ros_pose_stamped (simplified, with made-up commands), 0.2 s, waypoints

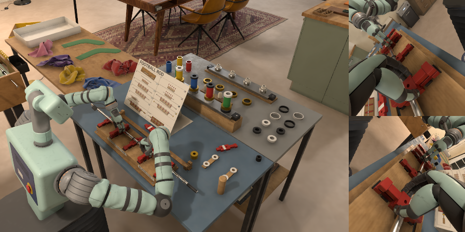R 456 -126 57, 4 0 -100, 0 100 0, 28, tips 13 17 104, 18 57 105, 3 58 105. L 454 111 58, 2 0 -100, 1 100 0, 28, tips 13 -18 104, 17 -58 105, 3 -58 105. Base. Camera -110 -920 1089, 53 56 -64, 73 -69 0
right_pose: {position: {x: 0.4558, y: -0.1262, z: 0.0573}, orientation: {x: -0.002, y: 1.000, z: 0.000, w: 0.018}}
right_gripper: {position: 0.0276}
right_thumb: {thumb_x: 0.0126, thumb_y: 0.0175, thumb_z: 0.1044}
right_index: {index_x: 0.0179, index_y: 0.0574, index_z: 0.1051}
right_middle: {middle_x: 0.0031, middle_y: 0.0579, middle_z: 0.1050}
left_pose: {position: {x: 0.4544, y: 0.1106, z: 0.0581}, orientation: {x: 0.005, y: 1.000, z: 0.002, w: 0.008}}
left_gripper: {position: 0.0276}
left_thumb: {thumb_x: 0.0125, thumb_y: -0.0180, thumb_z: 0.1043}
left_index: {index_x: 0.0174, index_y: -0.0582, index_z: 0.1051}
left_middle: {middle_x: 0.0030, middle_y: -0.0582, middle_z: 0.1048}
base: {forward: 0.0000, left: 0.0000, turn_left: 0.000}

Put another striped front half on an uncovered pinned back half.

right_pose: {position: {x: 0.4555, y: -0.1263, z: 0.0548}, orientation: {x: -0.002, y: 1.000, z: -0.001, w: 0.019}}
right_gripper: {position: 0.0128}
right_thumb: {thumb_x: 0.0135, thumb_y: 0.0288, thumb_z: 0.1025}
right_index: {index_x: 0.0176, index_y: 0.0503, index_z: 0.1033}
right_middle: {middle_x: 0.0033, middle_y: 0.0544, middle_z: 0.1039}
left_pose: {position: {x: 0.4541, y: 0.1105, z: 0.0546}, orientation: {x: 0.005, y: 1.000, z: 0.002, w: 0.008}}
left_gripper: {position: 0.0131}
left_thumb: {thumb_x: 0.0126, thumb_y: -0.0291, thumb_z: 0.1023}
left_index: {index_x: 0.0170, index_y: -0.0515, index_z: 0.1033}
left_middle: {middle_x: 0.0034, middle_y: -0.0540, middle_z: 0.1040}
